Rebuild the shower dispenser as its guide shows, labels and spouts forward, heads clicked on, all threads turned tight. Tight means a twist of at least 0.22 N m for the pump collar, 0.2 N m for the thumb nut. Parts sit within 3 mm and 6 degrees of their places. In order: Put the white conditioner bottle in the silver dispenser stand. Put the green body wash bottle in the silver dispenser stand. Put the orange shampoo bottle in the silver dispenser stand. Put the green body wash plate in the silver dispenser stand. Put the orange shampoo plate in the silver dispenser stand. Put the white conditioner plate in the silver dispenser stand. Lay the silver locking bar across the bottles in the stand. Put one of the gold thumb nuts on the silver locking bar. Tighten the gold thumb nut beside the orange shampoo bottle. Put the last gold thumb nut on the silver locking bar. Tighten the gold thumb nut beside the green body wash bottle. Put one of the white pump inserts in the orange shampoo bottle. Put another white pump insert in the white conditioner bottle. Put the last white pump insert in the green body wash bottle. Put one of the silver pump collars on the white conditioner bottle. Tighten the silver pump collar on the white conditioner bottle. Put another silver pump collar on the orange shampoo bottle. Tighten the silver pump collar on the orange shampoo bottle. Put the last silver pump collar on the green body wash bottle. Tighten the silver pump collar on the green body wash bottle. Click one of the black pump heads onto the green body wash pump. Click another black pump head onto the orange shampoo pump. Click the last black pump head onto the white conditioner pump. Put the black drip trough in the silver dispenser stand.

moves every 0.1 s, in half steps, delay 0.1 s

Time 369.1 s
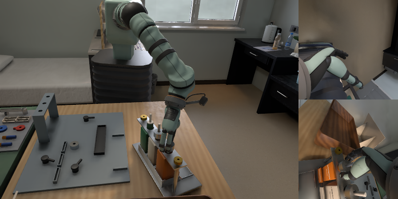C528 R520608377500600501456501410040t511513604i521565605m506566606e488526446 L512665635576510436491404474081t513510603i518411604m503410605e427586670

Rm500498500
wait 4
R499498503498500501500
R498496501498482501500
R500496500500452500500
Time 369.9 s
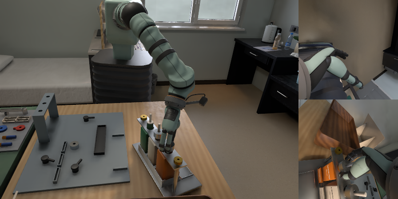C528 R520609377499600500461500408039t512514604i520565605m506565606e487525446 L513665635576510436491404474081t513510603i518411604m503410605e427586670

R501496502500434500500
R499496503500428500500
R499496503499426498500
R497498502502428499500
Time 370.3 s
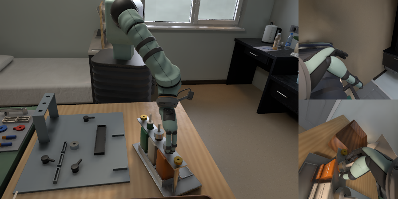C528 R520608377499600500513500401039t512514604i520565605m506565606e477522445 L512665635576510436490404474081t513510603i518411604m503410605e427586670

R498496501500446500500
R500494500499472498500
hold
hold
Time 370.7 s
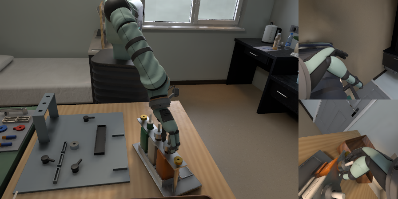C528 R520608377500600500538500408039t512514604i520565605m506565606e474522445 L512665635576510436491404474081t513510603i518411604m503410605e427586670

hold
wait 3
R504498502
R506498501
R506496501
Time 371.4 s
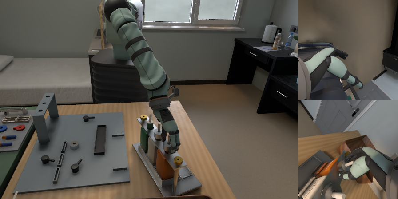C528 R520609377500600500538500408039t512514604i520565605m506565606e474522445 L512665635576510436491404474081t513510603i518411604m503410605e427586670

hold
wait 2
Rt500505500i500495500m500494500
Rt500510500i500490500
Rt500507500i500495500m500494500
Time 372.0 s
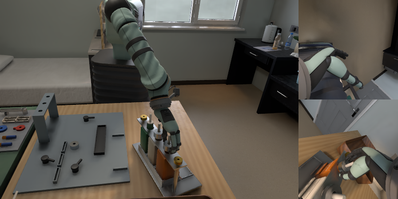C528 R520608376500600500538500407034t512515604i520563605m506562606e475522445 L512665635576510436491404474081t513510603i518411604m503410605e427586670

Rt500501500i499495500m500494500
Rt501506499m500496499
Rt503521494i498490497m499491496
Rt503527491i498488496m499490495
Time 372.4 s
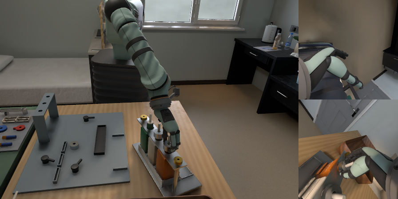C528 R520608376500600500538500407028t512517605i520558606m506558606e475522445 L512665635576510436491404474081t513510603i518411604m503410605e427586670

hold
R502498503500516500500t503526492i499486497m500488496
R502498503500546500500i499486496
R501496502498566501500t505528490i498484496m500486495
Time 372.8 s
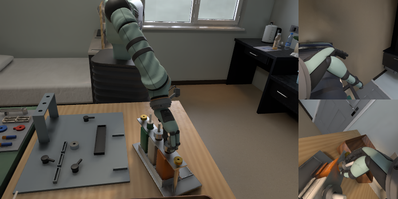C528 R520609377500600500529500404026t510520604i520558605m505558605e476522445 L512665635576510436490404474081t513510603i518411604m503410605e427586670

R502496499498572501500t508531488i497484495m499484494
R501496502498558501500t511532487m498483493
R499496503498530501500t515530489i497487496m498484493
Rt517527491i497489496m499485494
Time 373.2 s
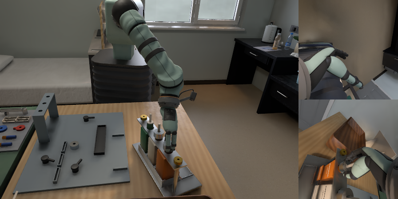C528 R521609376500600499485499401023t502521603i521556605m506558605e481523446 L513665635576510436491404474081t513510603i518411604m503410605e427586670

Rt519524493i497490497m499487495
Rt519523493i497491497m499488496
Rt510512498i498495499m499494498
Rt498500500i500499500m501501500
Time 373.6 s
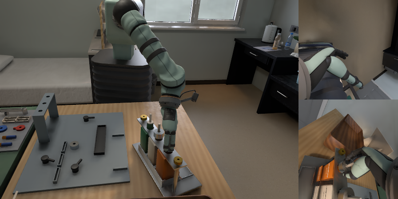C528 R520608377500600499484499401024t505520604i521557605m505557605e481523446 L512665635576510436491404474081t513510603i518411604m503410605e427586670

Ri500499500m501502500
Rt498499500i500501500m500502500
Rt500499500m500502500
Rt500498500i500503500m500503500
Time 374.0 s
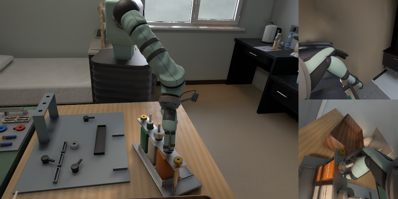C528 R520608376500600499483499401029t501518604i522559606m506560605e482524446 L512665635576510436491404474081t513510603i518411604m503410605e427586670

Rt505491500i499509500m500508500
Rt508490501i499511500m500509500
Rt509493501i499508500m500506500
hold
Rt504500500
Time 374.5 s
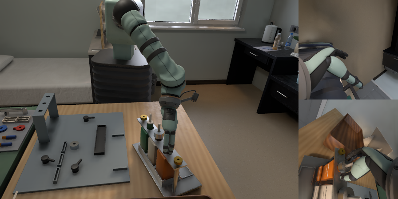C528 R520608377500600499483499401046t509509604i521569606m506568605e482524446 L512665635576510436491404474081t513510603i518411604m503410605e427586670

hold
hold
Rt501500500
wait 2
R501490502
R501480502
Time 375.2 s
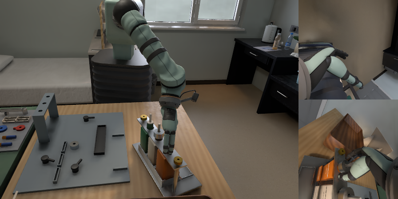C528 R520608377500600499483499401046t512510604i521569606m506568605e481523446 L512665635576510436491404474081t513510603i518411604m503410605e427586670

R501466502
R502452503
R501436502
R501420502
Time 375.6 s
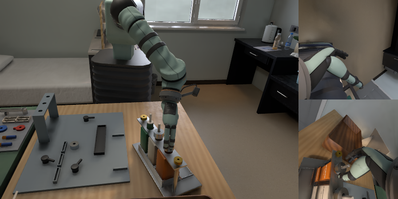C528 R520600376500600499483499401046t513510604i520569606m506568605e477519446 L512665635576510436491404474081t513510603i518411604m503410605e427586670

R501412502
R501412502
R502420503
R502434503
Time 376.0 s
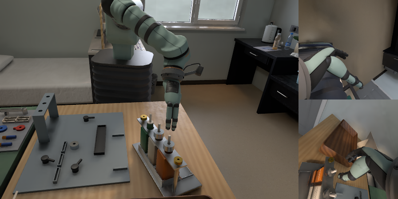C528 R520582376500600499483499401046t513510604i520569606m506568605e470515447 L512665635576510436491404474081t513510603i518411604m503410605e427586670

R501450502
R501466502
R503480501
R504490502
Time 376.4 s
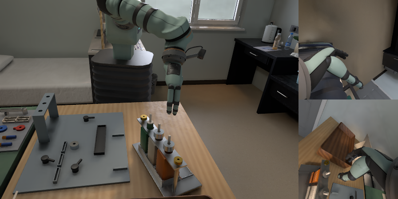C528 R520573376500600499483499401046t513510604i520569606m506568605e468514447 L512665635576510436491404474081t513510603i518411604m503410605e427586670

hold
hold
hold
R499500503503502501500
R490514506507508500500
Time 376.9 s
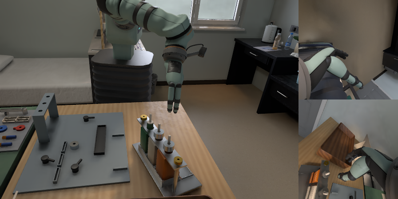C528 R520572377500600499483499401046t513510604i520569606m506568605e468514447 L512665635576510436491404474081t513510603i518411604m503410605e427586670

R472538512513522499500
R450562522522540498500
R426580532528556499500
R403592541531574500500
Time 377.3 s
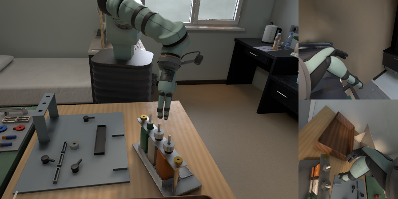C528 R512583380502599513462512408046t513510604i520569606m506568605e469516447 L512665635576510436491404474081t513510603i518411604m503410605e427586670

R386594552533592503500
R371590562530606507500
R360578566523616514500
R356562568517624520500
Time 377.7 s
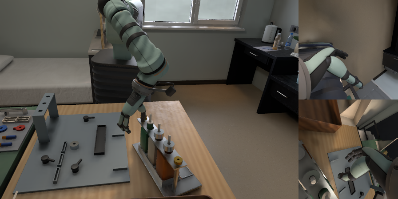C528 R486604392515595528411526461046t513510604i520569606m506568605e469519446 L512665635576510436491404474081t513510603i518411604m503410605e427586670

R360544566511628526500e490528495
R368526561505624530500
R374514555500622533500
R394502545497610533500
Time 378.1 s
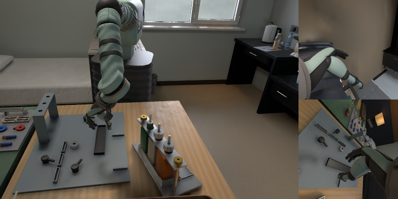C528 R456614405519597516415508552046t513510604i520569606m506568605e466524445 L512665635576510436491404474081t513510603i518411604m503410605e427586670

R412494533493594530500
R430490525493576526500
R447490517494560520500
R464490511494540513500
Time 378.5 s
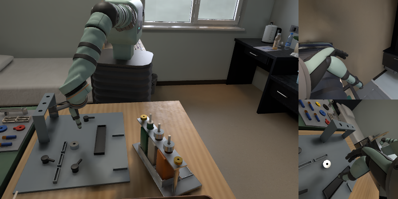C528 R437613411505600503465499594046t513510604i520569606m506568605e463527445 L512665635576510436490404474081t513510603i518411604m503410605e428586670

R483492506497520507500
hold
hold
hold
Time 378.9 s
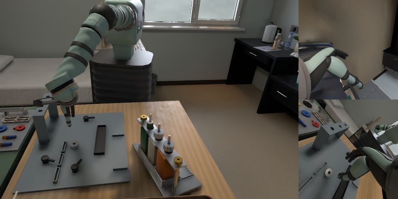C528 R433613412501600500479500598046t513510604i520569606m506568605e462528445 L512665635576510436490404474081t513510603i518411604m503410605e428586670

hold
R504508502
R504524502498500501500
R504540502
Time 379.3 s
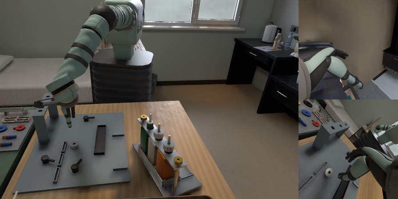C528 R433615412500600500479500598046t513510604i520569606m506568605e463530444 L512665635576510436490404474081t513510603i518411604m503410605e428586670

R503552501
R501560502
R501560502
R502546503
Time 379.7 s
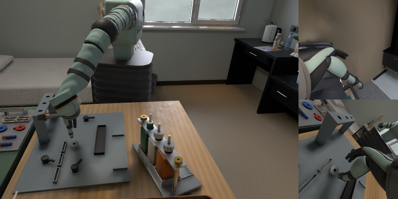C528 R433629412500600500479500598046t513510604i520569606m506568605e463543444 L512665635576510436490404474081t513510603i518411604m503410605e428586670

R502530503
R504514502
R503502501
R501498502
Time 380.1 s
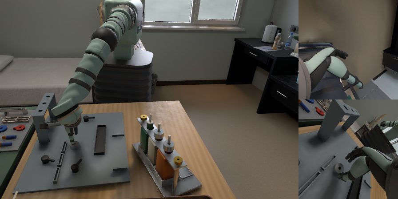C528 R433633412500600500479500598046t513510604i520569606m506568605e462548444 L512665635576510436490404474081t513510603i518411604m503410605e428586670

hold
hold
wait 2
R502508503501502502500
R502520503
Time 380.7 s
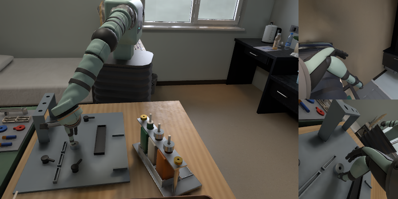C528 R433634412500600500479500598046t513510604i520569606m506568605e462549445 L512665635576510436490404474081t513510603i518411604m503410605e428586670

R501526502500502500500
R501528502
R502524503
R502518503
